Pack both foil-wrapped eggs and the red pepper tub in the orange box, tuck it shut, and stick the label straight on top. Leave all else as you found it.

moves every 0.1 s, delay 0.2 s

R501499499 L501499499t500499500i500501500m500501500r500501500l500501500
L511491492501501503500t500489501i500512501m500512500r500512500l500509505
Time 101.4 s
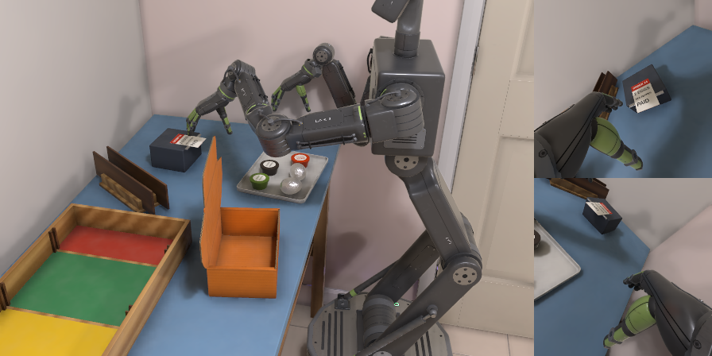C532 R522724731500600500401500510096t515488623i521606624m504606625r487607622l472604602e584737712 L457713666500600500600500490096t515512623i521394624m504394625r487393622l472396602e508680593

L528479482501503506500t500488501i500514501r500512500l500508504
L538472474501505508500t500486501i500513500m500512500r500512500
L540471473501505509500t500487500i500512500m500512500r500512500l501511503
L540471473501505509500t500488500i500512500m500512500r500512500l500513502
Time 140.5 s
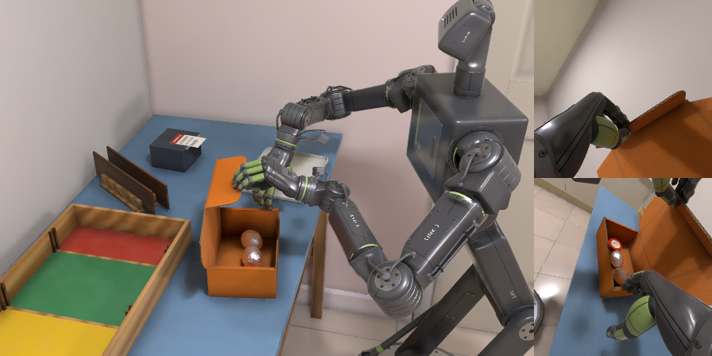C532 R509726591504600506438507422076t515501625i521593625m504592625r488593621l472594607e554694672 L486687546407536504536593498000t515462624i520449625m504448624r487449621l473448609e565703472

Rm500506501
Rt500496500i500503501m501511501r500505500l500504498 L499505499t500490497i500506498m500501499
R503503502i500504501m501512501 L500516499500500499500t500498500i500501500r500501500e502503499
R503504502i500504500m500513500l500503499 L501526499500500497500t500501500i500499500m500498500r500498500l500498500e505506499
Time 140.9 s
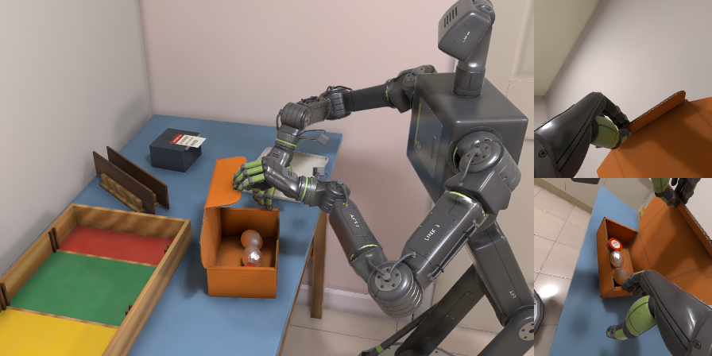C532 R509726591504600506438507422077t515501625i521593625m504592625r488593622l472594607e554694673 L486687546407537504537593498000t515462624i520449625m504448624r487449622l473448609e565703472

R502505501i500503500 L500528499500500495500t500503499i500497499m500496500r500496500l500496500e505507501
Rm500511500 L497526499500500493500t500505499i500492499m500493500r500489501l500491500e503505502
Ri500501500 L494524500500500492500t500517499i500480499m500485500r500481500l499480501e501503502
Ri500501499m500510499 L493520500500500492500t500532498i500466497m500470499r500470500l500474502
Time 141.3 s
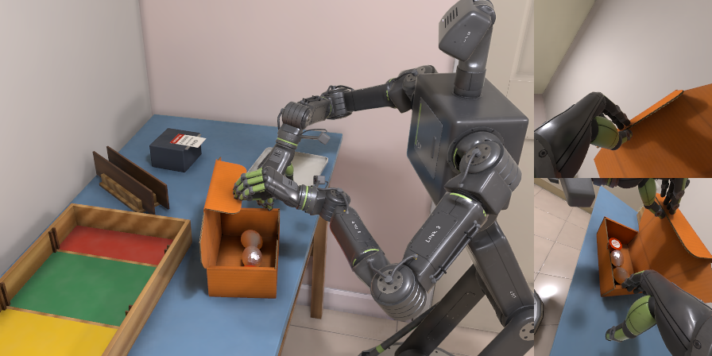C532 R510726592504600506438507422085t515497625i521597626m504596625r488598622l472598606e555694674 L486697546409540504540591498009t515468624i521444626m504443624r487446622l473445609e567705472

L493517500500500493500t500536499i500461498m501461498r500465499l497468498
R502500499501502498500 L498510499500500494500t500521500i500476500m501467497l499476496
R504487499501509499500 L516493498500500495500i500492501m501473495r500489499l500486495
R505475500499515501500i499498500 L532479495500501495500t500500501m500492500r501496500e505492487
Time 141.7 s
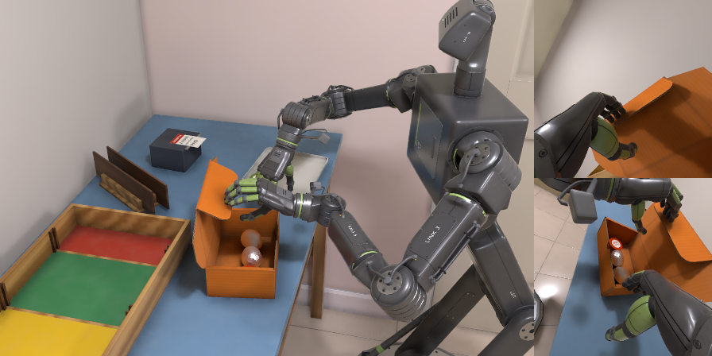C532 R510726592504600506438507422087t515497625i521599625m504599625r488598622l472598606e555694674 L484705546413550504550587498082t515501624i521405624m505405624r487409622l471411609e567706473

R504471505497515505500m500495501 L537475490500502495500t500499500m499507503r500499500e506486480
R502474512495514508500m500492501 L530476481500503495500i500503501m499513504
R499476515494514509500m500492501e512491517 L516481468499505495500
R497479515494514509500i501500501 L505486458499508496500m500504501
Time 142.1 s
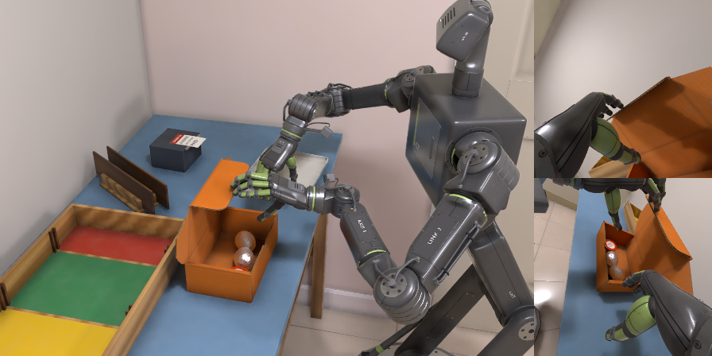C532 R511716593500600502423501436088t515497625i520597625m504603625r488598622l472598606e556692676 L496698543418557505556582497090t515504624i521402625m504396624r487402622l473405607e570701464

R494480513494514509500 L501487453500509496500
R491481511494513510500 L499488453500508496500i500499500
R486480511494510511500 L494489455499509496500m500501500
R479480512494507513500 L485492459499509495500
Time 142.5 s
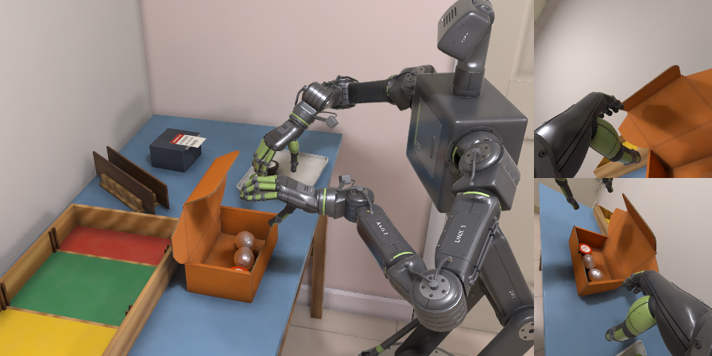C532 R508707599486599494413484454086t515497625i521598626m504597626r488598622l472598606e561689682 L498692525423562514561578489086t515504624i521404626m504402625r487402621l473405607e587685445

R469482510494505515500 L474497466498507494500
R462484507493505516500 L465500473498506493500
R460485505493504516500 L460503478498506493500e481481503
R460484505494504517500 L459503480498506494500
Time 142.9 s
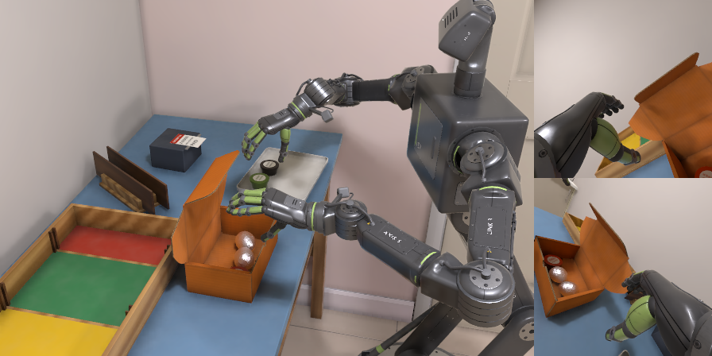C532 R494698603462591486415459467086t515497625i521597626m504597626r488598622l472598606e564690683 L487690507432570521567572479086t515504624i521402626m504403625r487402621l473405607e593675440

R461484505494504517500 L460502481498506494500
R467486504495503515500 L466501484498505495500
R482492503 L481498489
R496497502499500503500
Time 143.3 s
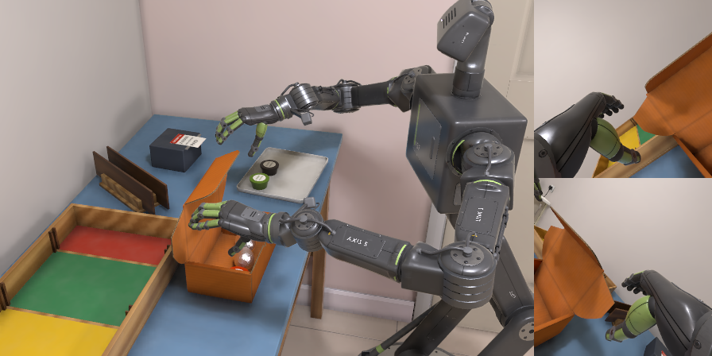C532 R477692605443580482424440475085t515497625i521597626m504597626r488598622l472598606e563695680 L471692499440576525570565472086t515504624i521402626m504403625r487402621l473405607e581662444

hold
hold
hold
R500500500
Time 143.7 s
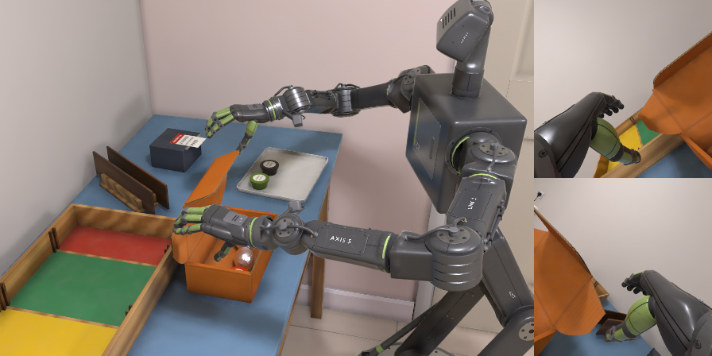C532 R474691605439577481427436476085t515497625i521597626m504597626r488598622l472598606e563696680 L469692498441576525571564471086t515504624i521402626m504403625r487402621l473405607e581661444

L500500502
R500499500
hold
hold
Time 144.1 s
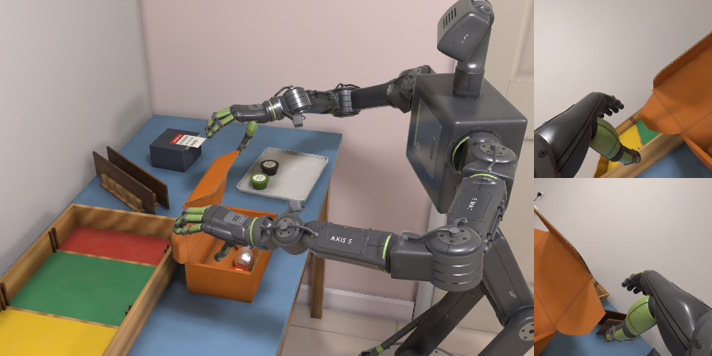C532 R474691605439577481427436476085t515497625i521597626m504597626r488598622l472598606e563696680 L468692498441577525571564471086t515504624i521402626m504403625r487402621l473405607e580661444

R496502503499507503500 L483501505501500503500
R491506505499514506500e497518485 L464503510502500506500
R488508506499516507500 L456506512503501507500
R488507507499516507500 L457504510503501507500
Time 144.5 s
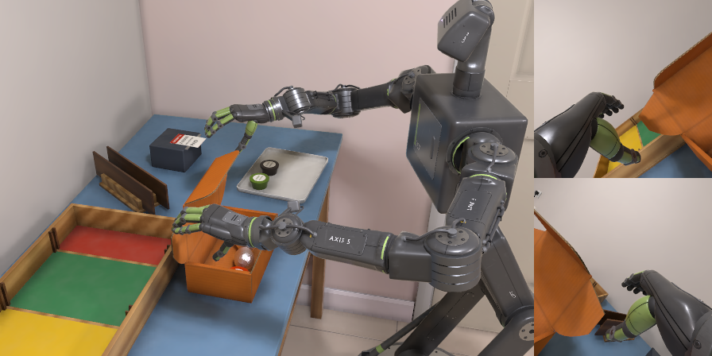C532 R472692606435575485428433482085t515497625i521597626m504597626r488598622l472598606e562700676 L463693499438574526569567471086t515504624i521403626m504403625r487402621l473405607e574665448

R489506507499516507500 L458504510503500507500
R491506505499515508500 L461503511503500507500
R491508500499512506500 L472506513502500505500
R491509495500507504500 L485508514501499503500
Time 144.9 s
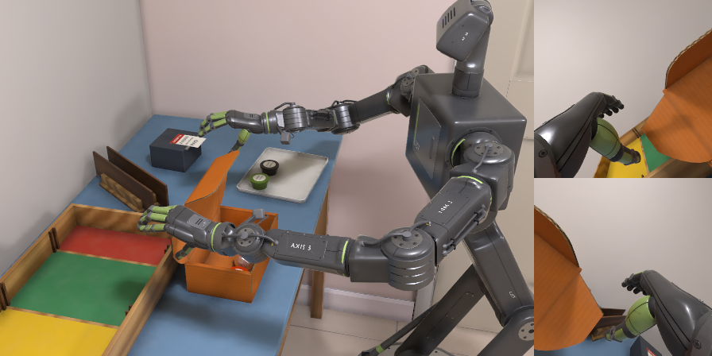C532 R466695609426567500433426500085t515497625i521597626m504597626r488598622l472598606e561709667 L443695504432567530562574474086t515504624i521403626m504403625r487402621l473405607e560673461

R494507492500503502500 L496507513500499502500
R498504489 L503503512
R504502489 L510500508
R510500490 L514500505
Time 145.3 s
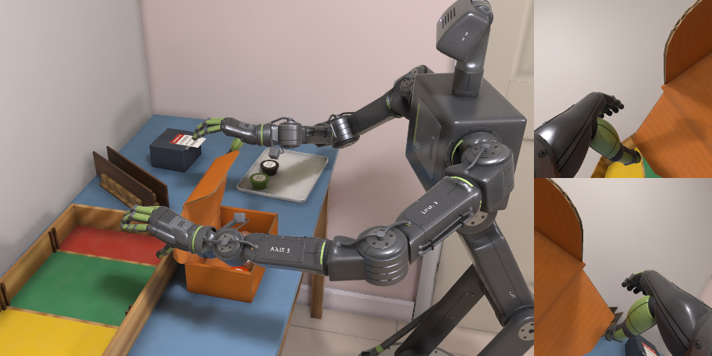C532 R462699607423563507437423506085t515497625i521597626m504597626r488598622l472598606e560713660 L437699510429564530559577475086t515504624i521403626m504403625r487402621l473405607e556679466

R514500490 L516500502
R514500490 L517500503
R515500488t504499500 L519500505t503500501
R516500486500500499500t507499500e498503492 L521500507500501499500t505500501
